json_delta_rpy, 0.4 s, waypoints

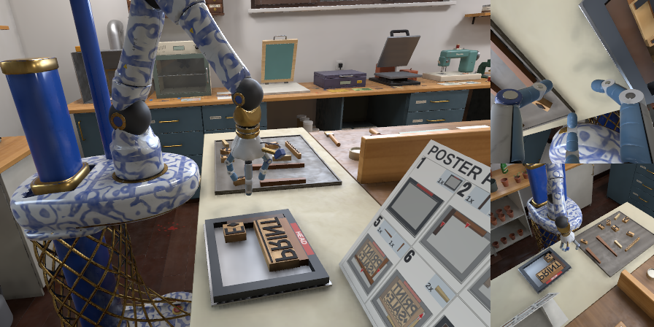R 373 -110 76, 0 20 -98, -91 -40 -8, 69, tips 0 -43 147, 36 21 147, -37 21 147. Base. Camera 298 -879 452, 8 92 -39, 99 -11 -4

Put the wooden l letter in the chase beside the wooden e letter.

{"arm": {"position": {"x": 42.4, "y": 115.6, "z": 3.8}, "rotation": {"roll": -8.7, "pitch": -3.9, "yaw": 39.7}, "grip": 0.49, "thumb": {"thumb_x": 0.0, "thumb_y": -0.2, "thumb_z": 0.0}, "index": {"index_x": 0.3, "index_y": 0.1, "index_z": 0.0}, "middle": {"middle_x": -0.2, "middle_y": 0.2, "middle_z": 0.0}}}
